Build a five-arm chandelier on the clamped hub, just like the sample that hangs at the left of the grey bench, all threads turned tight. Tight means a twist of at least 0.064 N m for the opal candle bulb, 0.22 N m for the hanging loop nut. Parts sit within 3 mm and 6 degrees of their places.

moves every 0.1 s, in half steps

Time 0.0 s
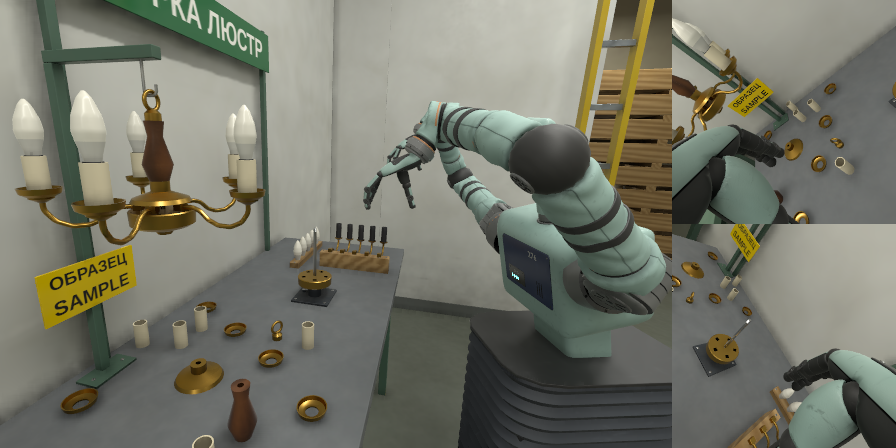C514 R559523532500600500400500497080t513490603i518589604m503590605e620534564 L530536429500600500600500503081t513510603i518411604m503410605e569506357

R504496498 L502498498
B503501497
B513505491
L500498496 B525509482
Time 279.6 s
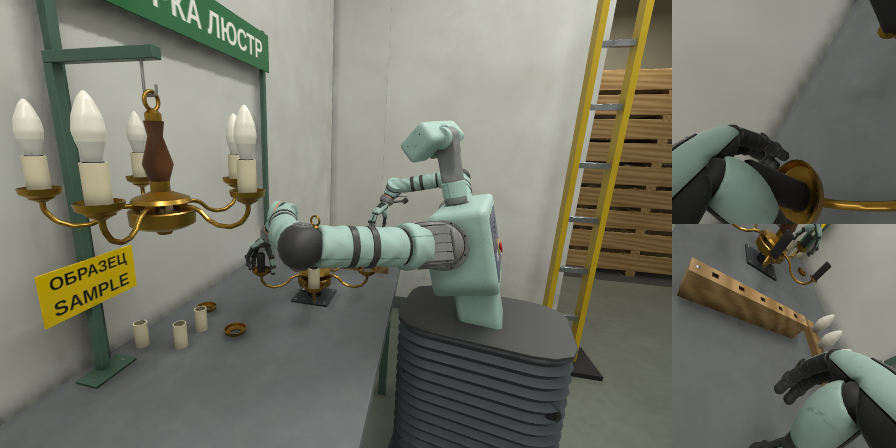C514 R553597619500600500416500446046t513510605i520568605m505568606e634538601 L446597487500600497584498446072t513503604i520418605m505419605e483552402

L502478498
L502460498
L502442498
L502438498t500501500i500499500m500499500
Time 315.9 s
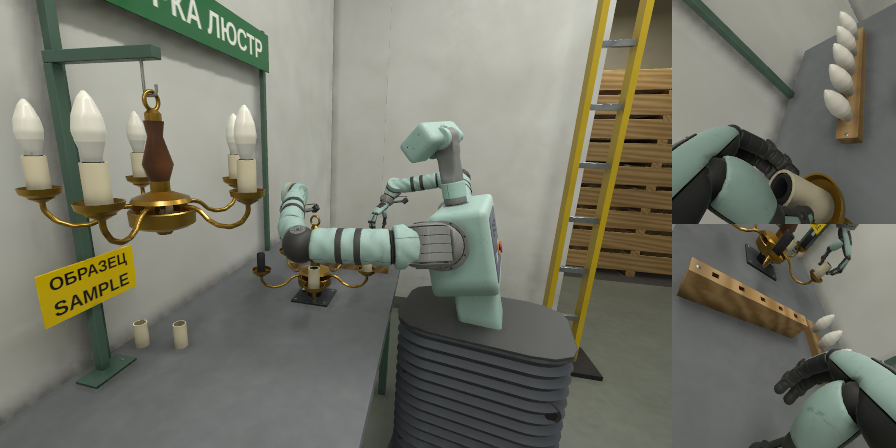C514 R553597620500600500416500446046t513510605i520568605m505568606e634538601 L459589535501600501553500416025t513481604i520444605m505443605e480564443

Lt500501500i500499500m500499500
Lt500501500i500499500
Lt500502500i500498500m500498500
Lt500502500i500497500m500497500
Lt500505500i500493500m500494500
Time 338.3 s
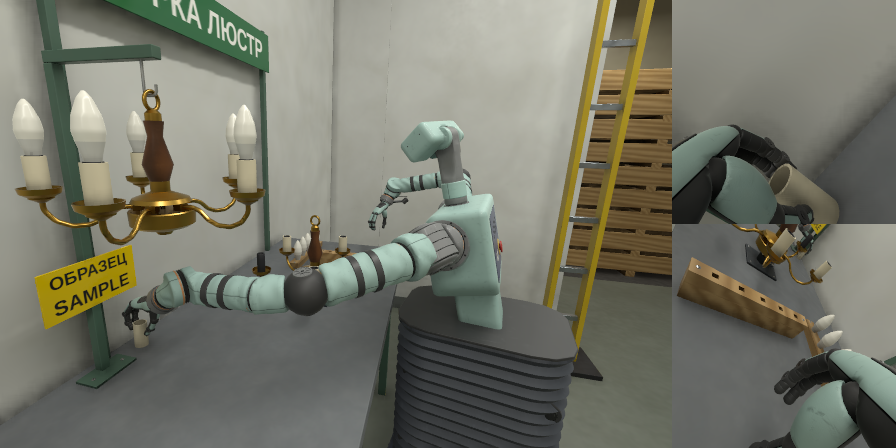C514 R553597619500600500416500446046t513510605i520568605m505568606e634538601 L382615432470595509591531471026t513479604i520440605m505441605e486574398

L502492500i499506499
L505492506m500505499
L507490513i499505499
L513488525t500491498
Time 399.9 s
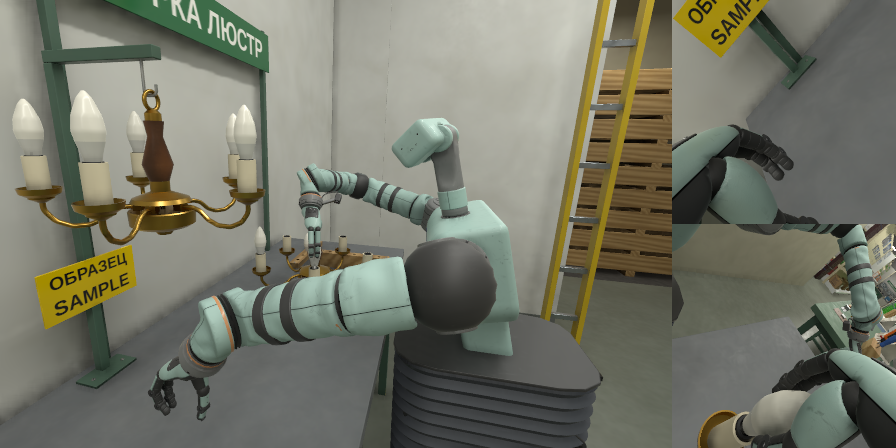C514 R487573459500600501510501401034t513516604i520563606m506564605e522540543 L441606358500600500596500473045t512490604i520432605m506432605e527536323

R504498500498442500500t500505500i500494500m500496500
R504498500500486500500m500496500
R504496502502538500500t500503499i499497499m500499500
R504496502500578500500t501511498i499495499m500497499
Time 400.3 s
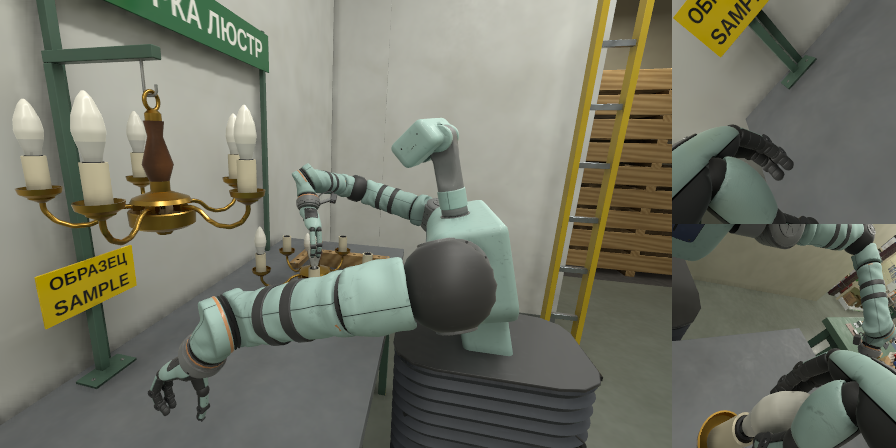C514 R487573459500600501506501400030t512518604i520560605m506561605e521542541 L441606358500600500596500473045t512490604i520432605m506432605e527536323

R504496502498594500500t502518496i498492498m499493498
R502496502498598500500t502518495i499491498
R502496500500598500500t502519495i499489498m500491498
R502496500500596500500
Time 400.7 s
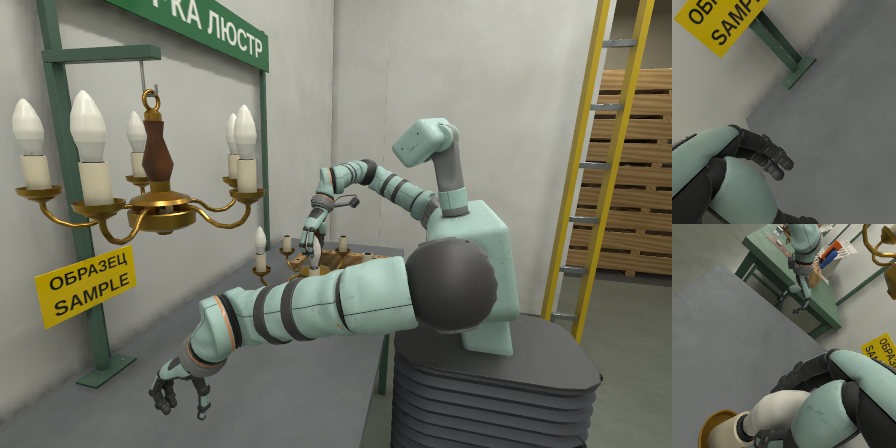C514 R487574459501600501437501422027t512520604i520560605m505560605e529528545 L441605358500600500596500473045t512490604i520432605m506432605e527536323

R502496500498596500500m500491497
R504496500498598502500t502518495m499492497
R504496500500598502500t502515496i498492498m499493498
R502496500500596500500t502513497m500494498e514420402
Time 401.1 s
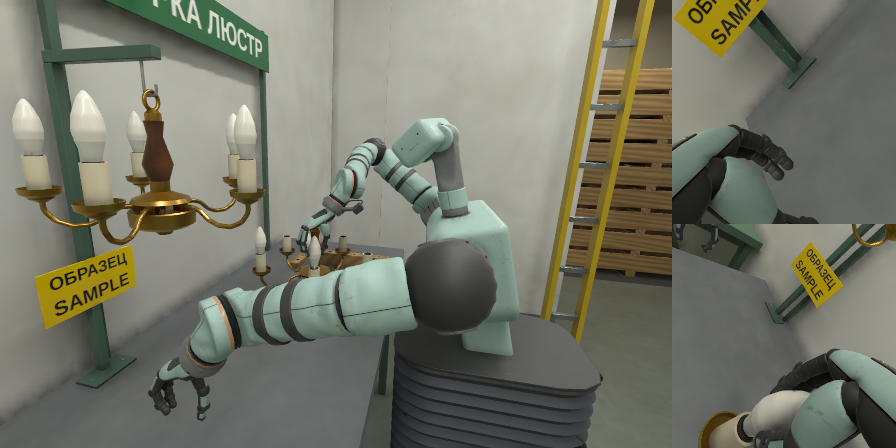C514 R487574459501600499401501484028t512519604i520560606m505560605e533510533 L441606358500600500596500473045t512490604i520432605m506432605e527536323

R502496500502596500500t502512497i499493498m500495498
R502494500502598502500t501510498i500495499m500496499
R502496500502598502500t500504500i500498500m500499500
R502496502502592500500t501500500i500501500m500501500
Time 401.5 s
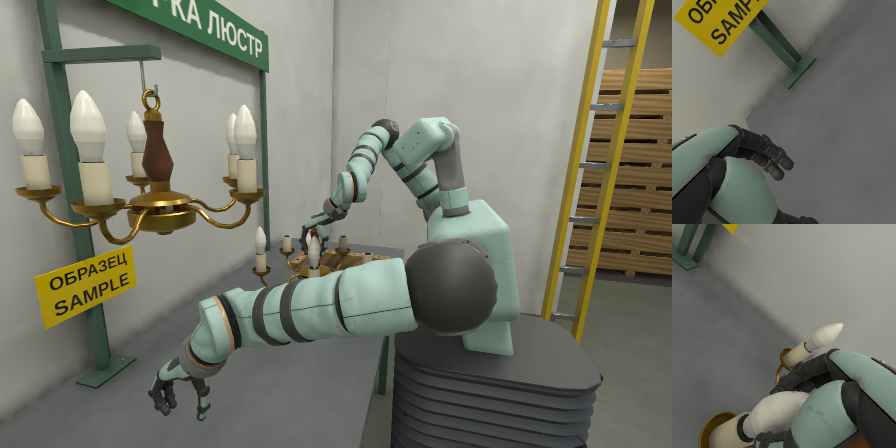C514 R487574459500600499416501554029t511518605i520560606m505560605e538496509 L441606357500600500596500473045t512490604i520432605m506432605e527536323

R502494502502558500500t501499500i500502500m500501500
Rt501499500i500502500m500502500
Rt500498500i500503500m500502500
R504498502t500495500i500505500m500505500
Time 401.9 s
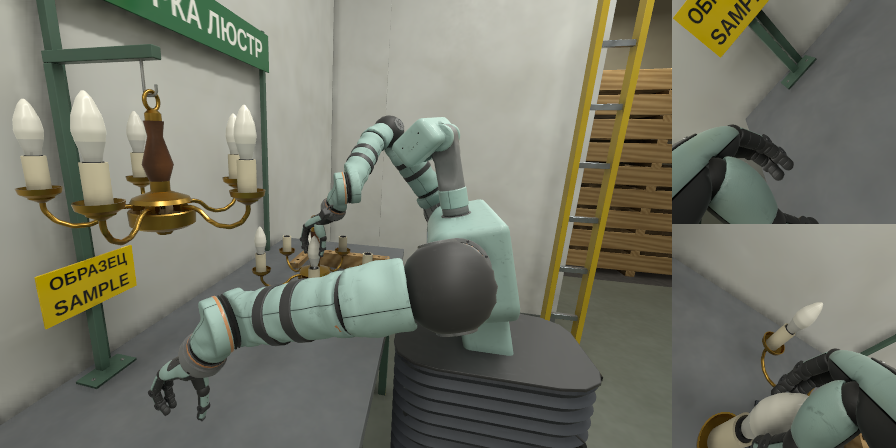C514 R487573459500600500426500568035t512515605i520563606m505563605e539494500 L441606358500600500596500473045t512490604i520432605m506432605e527536323

Rm500504500
R504498500500494500500t501497500
R502498502500460500500t501499500
R502498502500422500500
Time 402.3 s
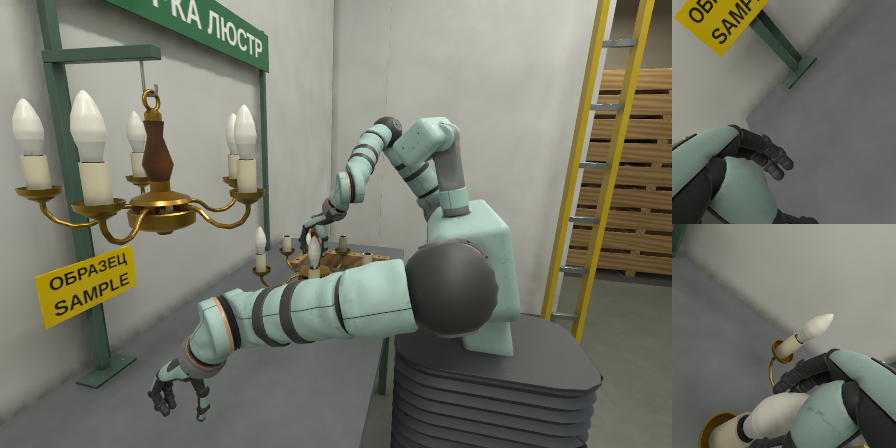C514 R487573458501600500414500550041t513512605i520566606m505566605e539495504 L441606357500600501596500473045t512490604i520432605m506432605e527536323

R502498504500406500500
R502498504498404500500
R504498502498402500500
R504498502500402500500
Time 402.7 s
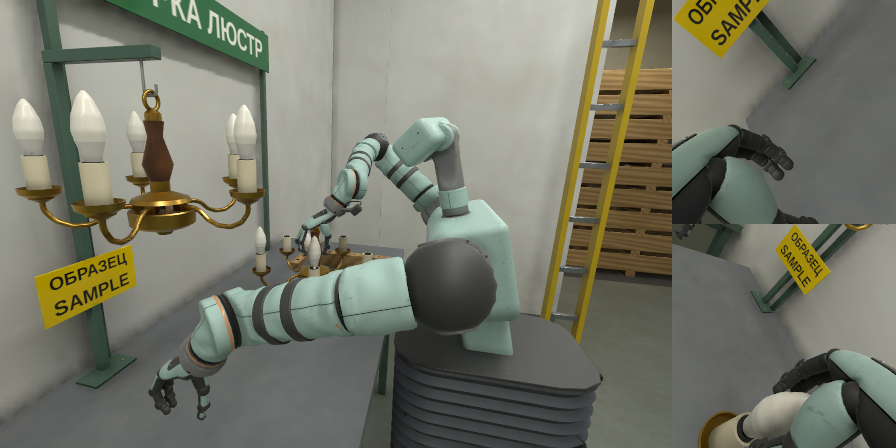C514 R487573459500600501402501479041t513512605i520566606m505566605e534506529 L441605358500600500596500473045t512490604i520432605m506432605e527536323

R502498502500404500500
R500498502498404498500
R500498504498402498500
R500498504498402500500
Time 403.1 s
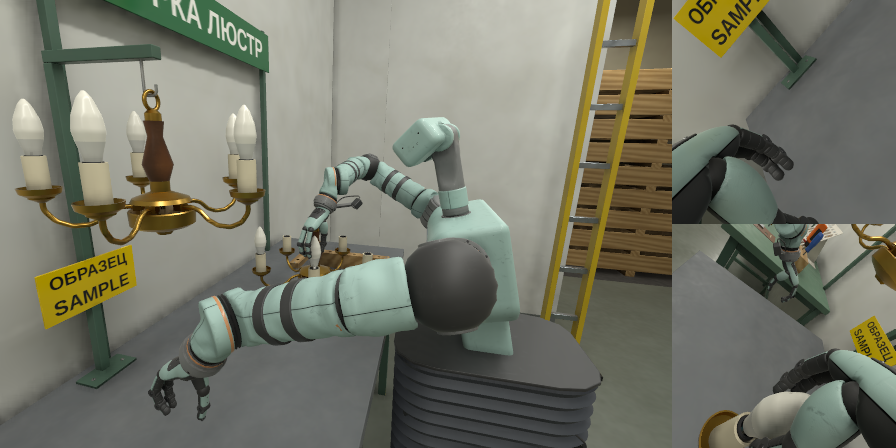C514 R487573459500600502441501419041t513512605i520566606m505566605e530523544 L441606358500600500596500473045t512490604i520432605m506432605e527536323

R500498502498404500500
R502498500498402498500t500503500i500497500m500497500
R504498500498402498500t500505500i500495500m500495500
R504498500498408498500t500505500i500494500
